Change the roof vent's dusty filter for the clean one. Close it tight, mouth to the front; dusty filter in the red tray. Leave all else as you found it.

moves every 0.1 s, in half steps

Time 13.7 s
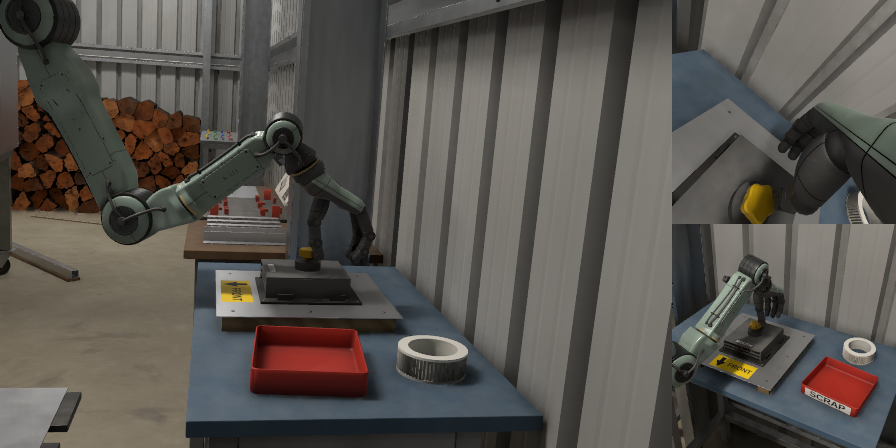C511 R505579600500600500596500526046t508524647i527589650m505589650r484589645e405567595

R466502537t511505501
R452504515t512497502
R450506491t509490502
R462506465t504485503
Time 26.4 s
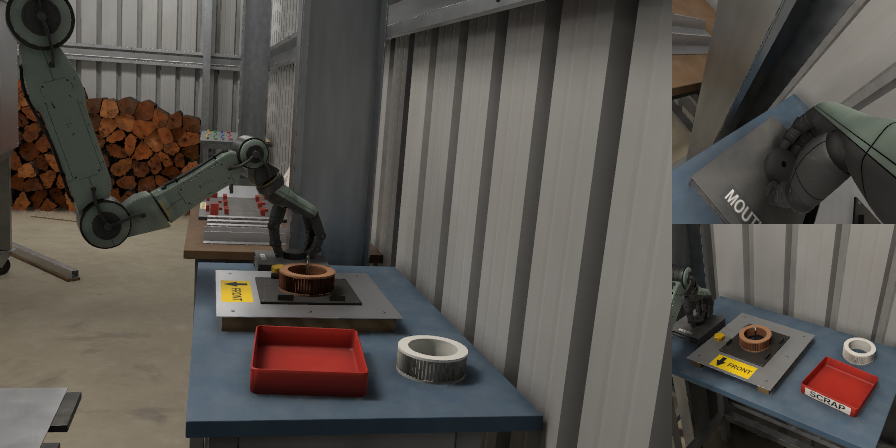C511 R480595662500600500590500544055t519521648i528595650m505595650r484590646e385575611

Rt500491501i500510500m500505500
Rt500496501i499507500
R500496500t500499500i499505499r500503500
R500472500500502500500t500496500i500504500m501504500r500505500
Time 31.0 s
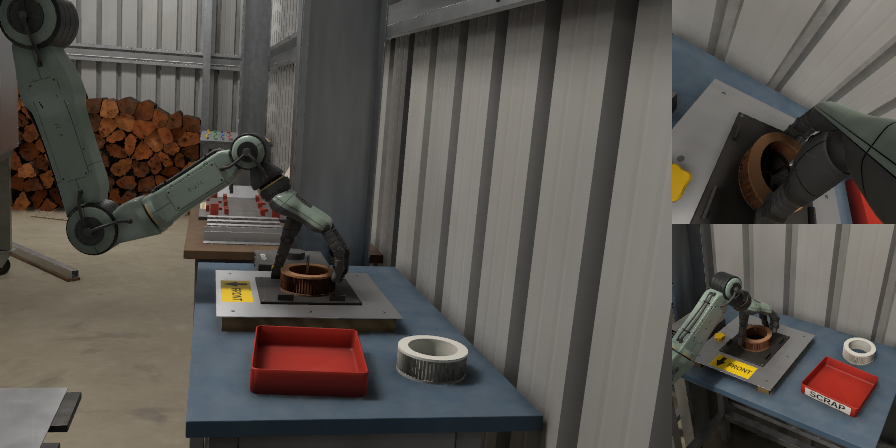C511 R492590599500600500599500490108t519493649i527621650m505620650r484617646e387575599

hold
Rt500515503m500495500
Rt500516503
R500498500
R500472500500506503500
R500440500500510500500
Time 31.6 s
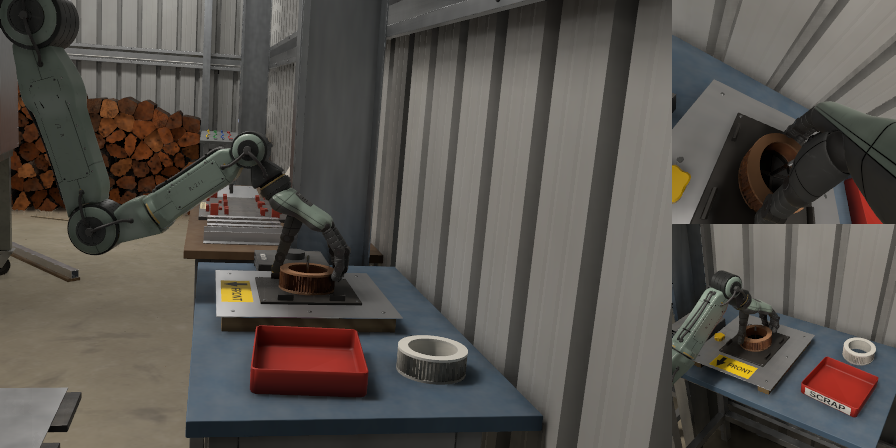C511 R492587599500600500599500488108t519493649i528620651m505619650r484617646e388575599

R500416494500512500500
R501410480500514500500
R504432452500516500500
R506464421498516501500
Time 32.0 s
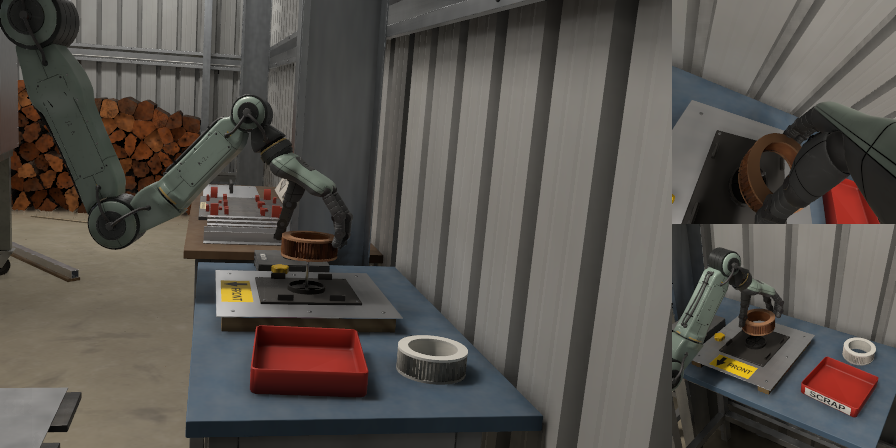C511 R492570594501600500597499477108t519493649i528620651m505619650r484617646e398571598

R507486404500514503500
R506496397500514500500
R505498393500516500500
R505498395500516500500
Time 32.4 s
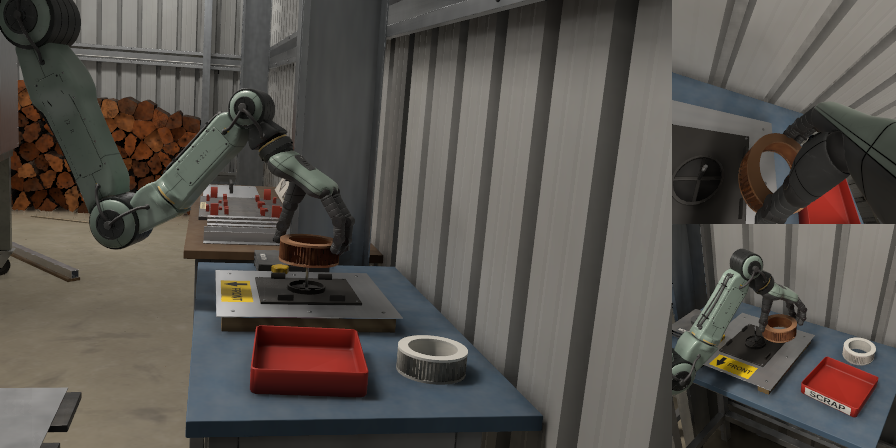C511 R493569571500600501594501466108t519493649i528620651m505619650r484617646e401569590

R505498395497514500500
R505500395497514500500
R506500397499516498500
R508498396499516498500
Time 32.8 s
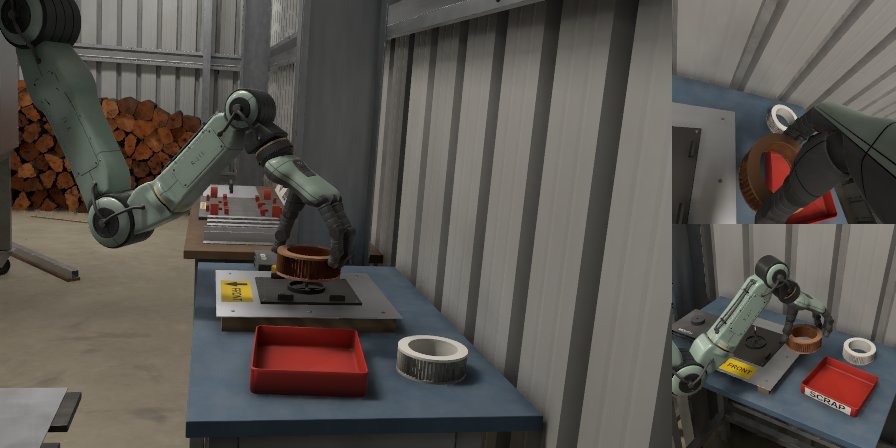C511 R494569548500600501590500456108t519493649i528620651m505619650r484617646e404567581

R505498395497514500500
R505502398497514500500t501515503i498490502m501495500
R504518407499516498500
R505536420499516498500
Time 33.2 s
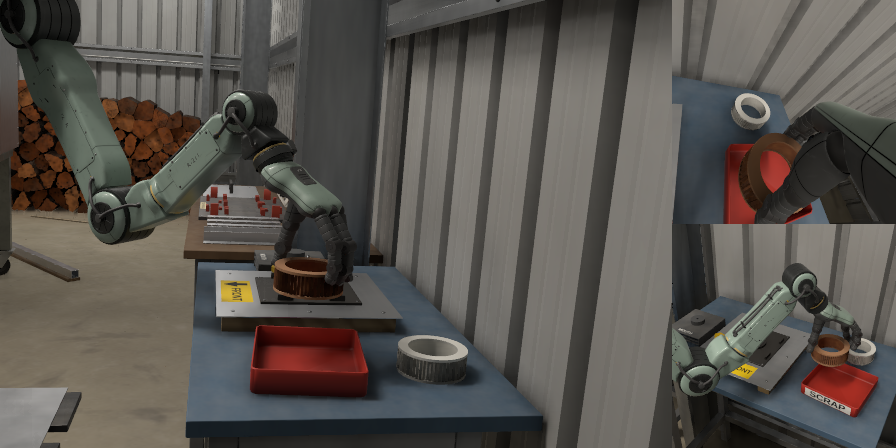C511 R495570525500600501584500446108t519493649i527620651m505619650r484617646e406563572

R502566448499514498500
R503588473499510498500
R501596492497508500500
R500588500497508500500
